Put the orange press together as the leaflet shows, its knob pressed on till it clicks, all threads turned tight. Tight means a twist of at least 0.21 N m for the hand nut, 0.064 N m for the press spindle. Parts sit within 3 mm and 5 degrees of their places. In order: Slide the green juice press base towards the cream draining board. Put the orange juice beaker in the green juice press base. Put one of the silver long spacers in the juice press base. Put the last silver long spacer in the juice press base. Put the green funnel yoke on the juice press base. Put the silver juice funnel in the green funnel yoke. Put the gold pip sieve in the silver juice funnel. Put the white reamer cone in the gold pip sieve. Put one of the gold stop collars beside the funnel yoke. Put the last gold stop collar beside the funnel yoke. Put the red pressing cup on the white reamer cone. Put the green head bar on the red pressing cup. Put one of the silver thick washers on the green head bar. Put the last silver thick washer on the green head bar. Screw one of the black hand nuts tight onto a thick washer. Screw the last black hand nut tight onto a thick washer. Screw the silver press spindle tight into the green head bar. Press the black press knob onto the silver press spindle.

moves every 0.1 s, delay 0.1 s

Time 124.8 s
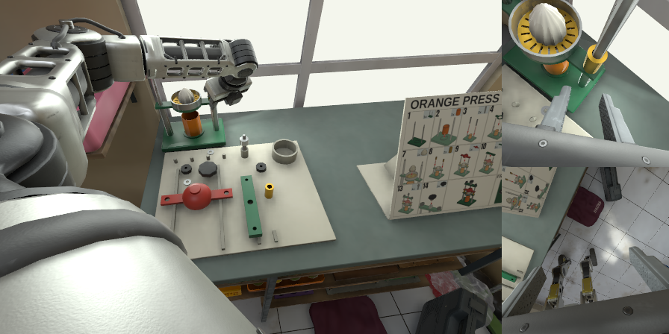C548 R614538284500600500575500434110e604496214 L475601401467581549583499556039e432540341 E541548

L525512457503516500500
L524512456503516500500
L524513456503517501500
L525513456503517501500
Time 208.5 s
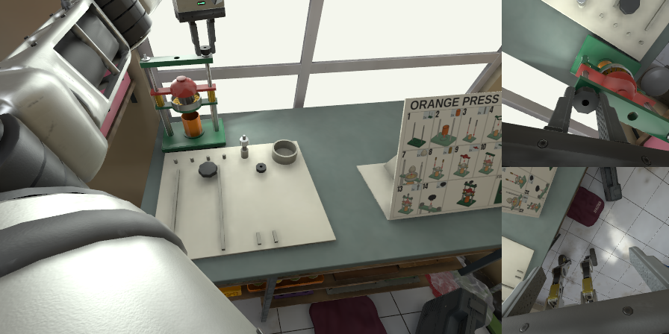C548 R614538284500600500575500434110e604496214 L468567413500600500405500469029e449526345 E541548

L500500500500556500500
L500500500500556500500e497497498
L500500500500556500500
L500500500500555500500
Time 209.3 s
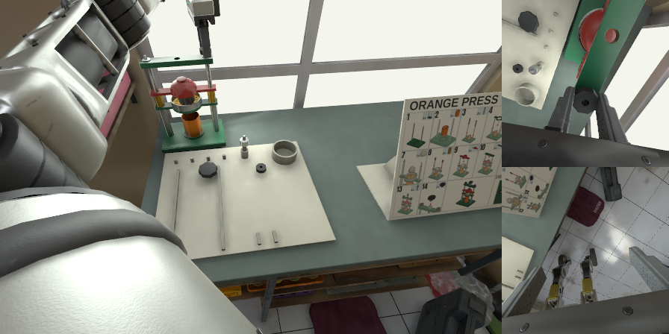C548 R614539284500600500575500434110e604497214 L468567413500600500479500598029e449526345 E541548

L499500500500555500500
L499500500500555500500
L499500500500556500500
L499500500500556500500e499495500
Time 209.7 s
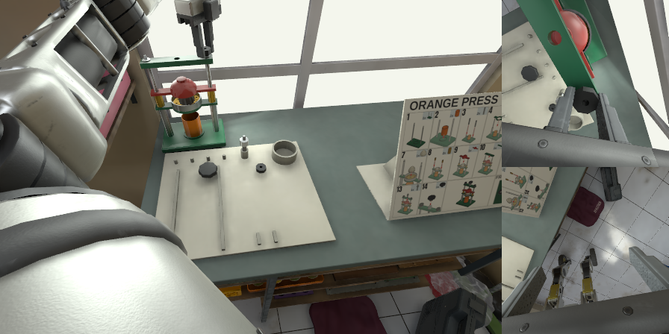C548 R614539284500600500575500434110e604497214 L468567413500600500558500581029e448527345 E541548

L499500500500552500500
L499500500500532500500
L500500500500511500500
L500500500500502500500
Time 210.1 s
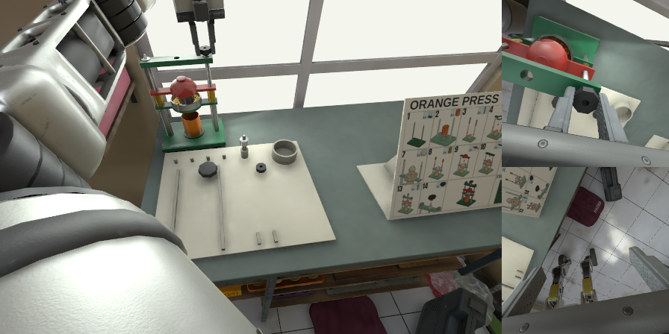C548 R614538284500600500575500434110e604496214 L468567413500600500597500525029e448525345 E541548

hold
hold
L500500500500500500510
L500500500500496500500
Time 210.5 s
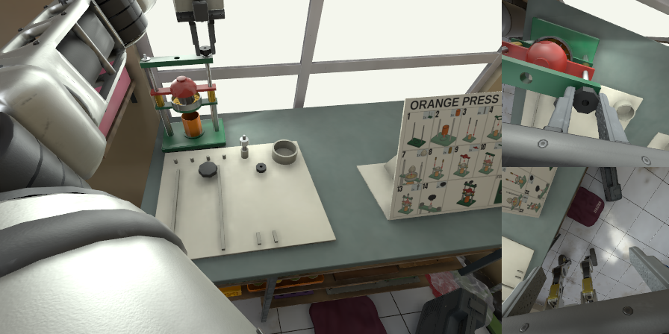C548 R614538284500600500575500434110e604496214 L468567413500600500597500523029e448525345 E541548

L500500500500478500500
L500500500500458500500
L500500500500449500500
L501500500500448500500
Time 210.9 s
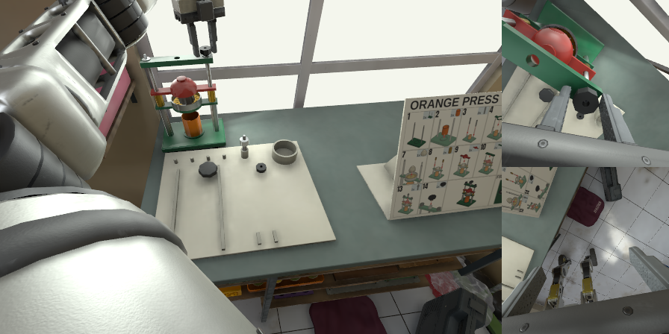C548 R614538284500600500575500434110e604496214 L468567413500600500579500561039e448525345 E541548

L500500500500448500500
L500500500500448500500
L500500500500448500500
L500500500500448500500
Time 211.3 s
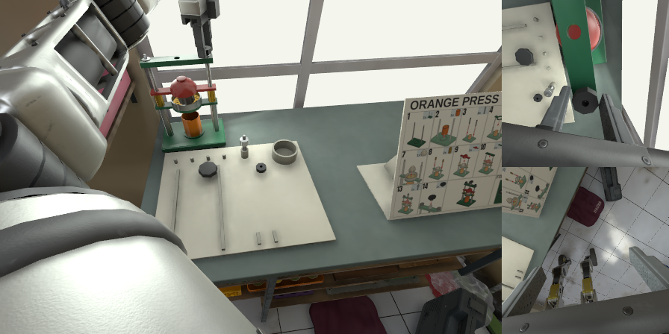C548 R614538284500600500575500434110e604496214 L468567413500600500513500599039e449526345 E541548

L500500500500448500500e500497500
L500500500500448500500
L499499500500448499500
L500500500500448499500
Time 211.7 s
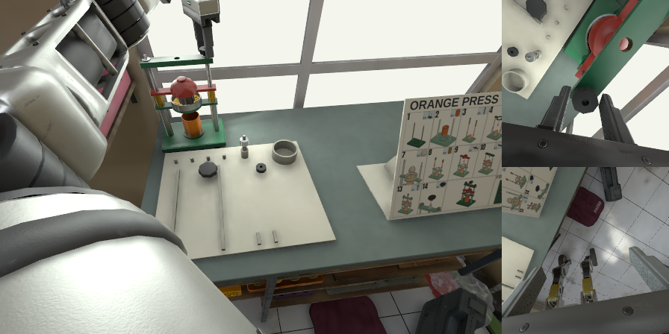C548 R614538284500600500575500434110e604497214 L468567413500600500439500579039e449526345 E541548

L500500500500448500500
L500500500500448500500
L500500500500448500500
L500500500500448500500
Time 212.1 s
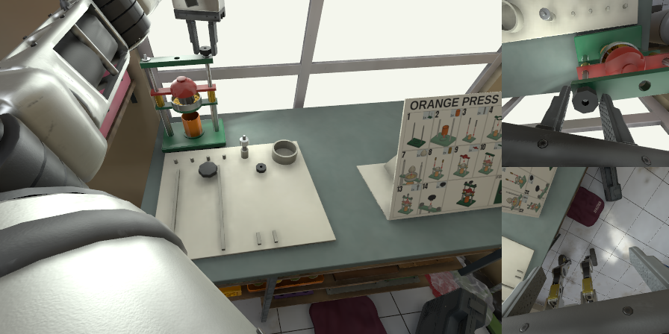C548 R614538284500600500575500434110e604497214 L468567413500600500401500513039e449527345 E541548

L501500500500448500500
L500500500500448500500e499497499
L500500500500448500500
L499500500500452499500
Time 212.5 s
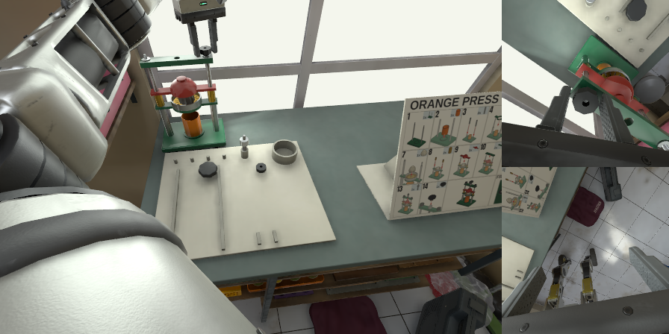C548 R614538284500600500575500434110e604496214 L468567413500600500421500439039e449526345 E541548

L500500500500470499500
L499500500500489500480
hold
L500500500500505500500
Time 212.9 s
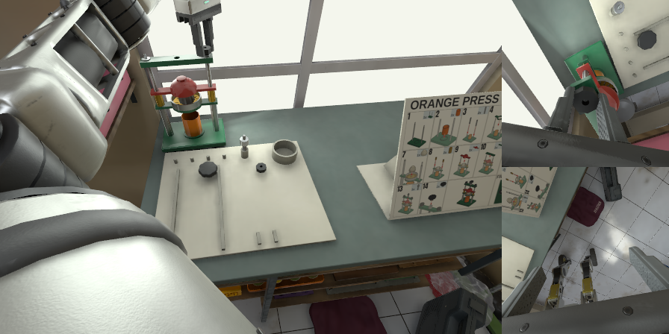C548 R614538284500600500575500434110e604496214 L468567413500600500448500415029e449526345 E541548

L500500500500524500500
L500500500500544500500
L500500500500553500500
L500500499500555500500
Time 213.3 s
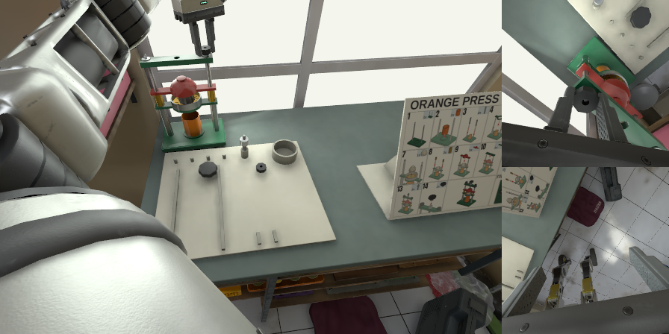C548 R614538284500600500575500434110e604496214 L468567413500600500416500446029e449526345 E541548

L500500499500555500500
L500500499500555500500
L500500499500555500500
L500500499501556500500e496498500
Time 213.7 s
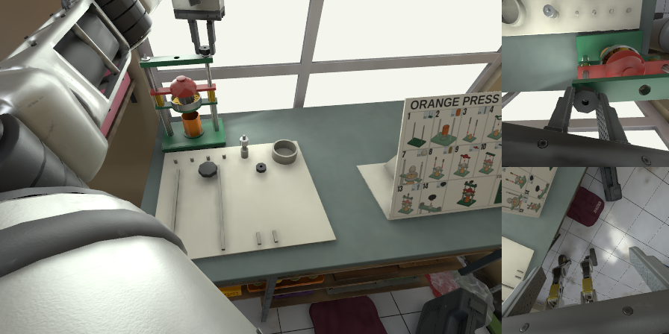C548 R614538284500600500575500434110e604496214 L468567413500600500403500525029e449526345 E541548

L499500499501556500500
L499500500500555500500
L499500500500555500500
L499500500501556500500
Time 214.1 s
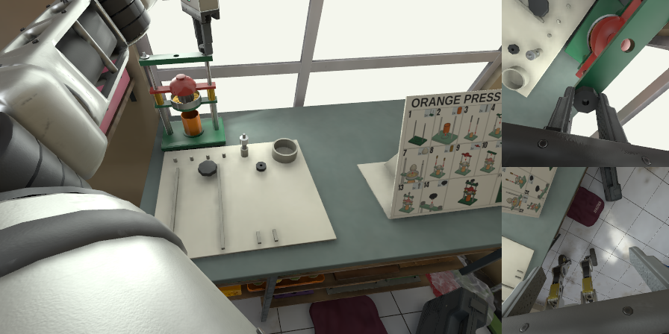C548 R614537284500600500575500434110e604496214 L468566413500600500453500588029e449525345 E541548

L499500500501555500500
L499500500500555500500
L499500500501555500500e496497501
L499500500501556500500
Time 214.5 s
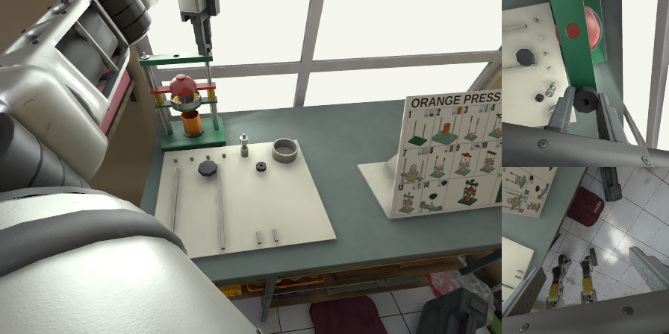C548 R614537284500600500575500434110e604496214 L468566413500600500534500594029e449525345 E541548

L499500500501556500500
L499500501501551500500
L499500501501532500500
L499500501500513500500
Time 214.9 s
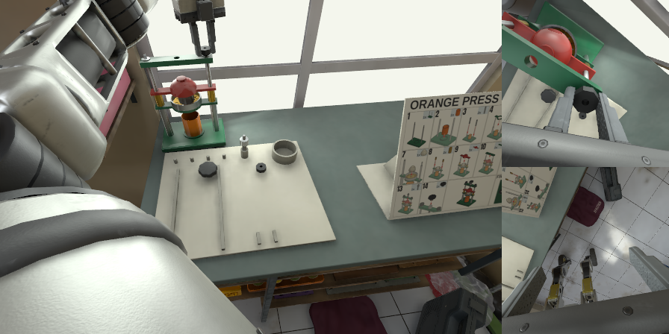C548 R614538284500600500575500434110e604496214 L468567413500600500589500545029e448525345 E541548

hold
hold
L499500501500501500510
hold
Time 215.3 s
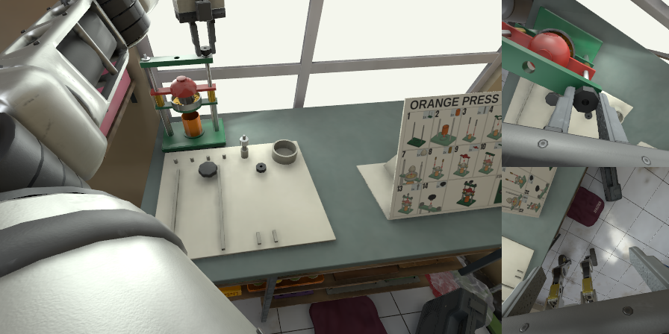C548 R614538284500600500575500434110e604496214 L468567413500600500591500541029e449525345 E541548

hold
hold
L502500498
L505501491
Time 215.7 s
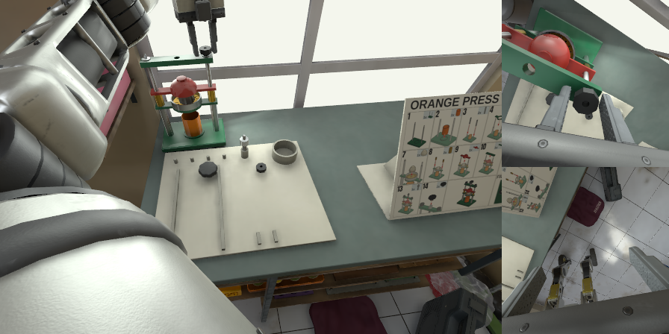C548 R614538284500600500575500434110e604496214 L468567413500600500592500540039e449525345 E541548

L507502484500498500500
L508502484500492500500
L508502487500487500500
L508503489500483499500
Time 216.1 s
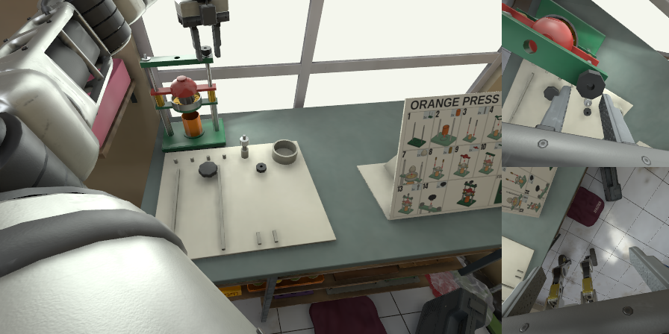C548 R614538284500600500575500434110e604496214 L471568408499600500588500547039e441528344 E541548

L508504490500481499500
L507503491500481500500e493500497
L507503491500481500500
L508503492500481500500
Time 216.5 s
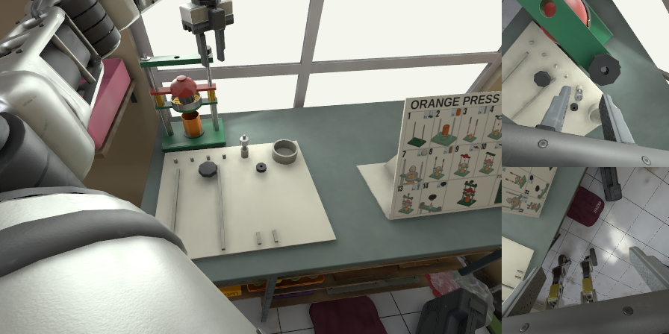C548 R614538284500600500575500434110e604496214 L474569403500600501572500570039e437529343 E541548

L508504492499481500500
L508505491499481500500
L507506490500481499500
L508507489500481499500
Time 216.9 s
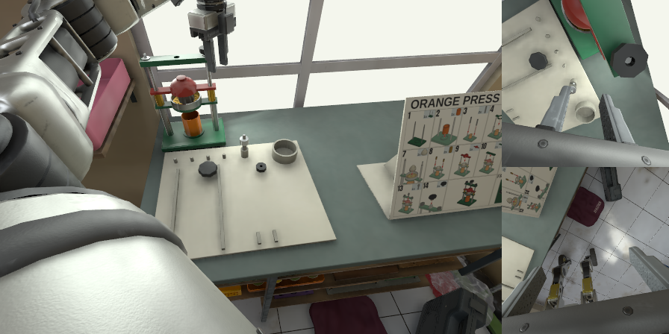C548 R614538284500600500575500434110e604496214 L478571399500600500546500589039e435531342 E541548

L508508489500481500503
L509510488500481500500
L509512487500481500500
L509515486500481500500
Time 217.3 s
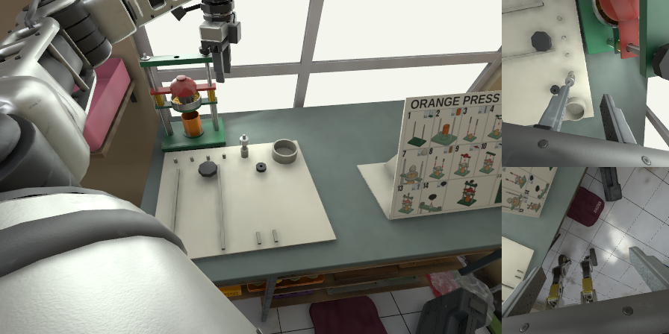C548 R614538284500600500575500434110e604496214 L481575394500600501522499598042e433532342 E541548

L510517484500481500500
L512521481499481500500
L513524480499481500503
L513528479500481499500e495504498
